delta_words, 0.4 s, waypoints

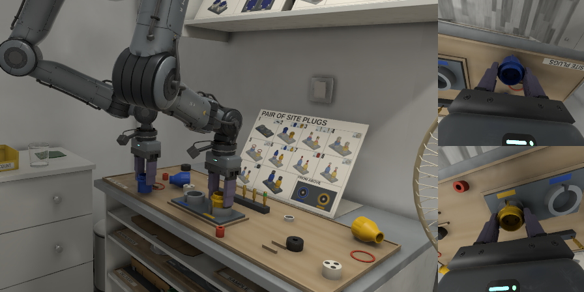R 24 334 945, 0 100 0, -62 0 78, 53. L -210 339 1106, 0 100 0, -68 0 73, 53. Base. Camera 398, 1 20 98, 100 -6 0

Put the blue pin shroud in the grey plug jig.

R up 9 away 1 tipaway 0 open 12 L right 58 up 27 near 31 tipaway 1 tipright 2 close 9
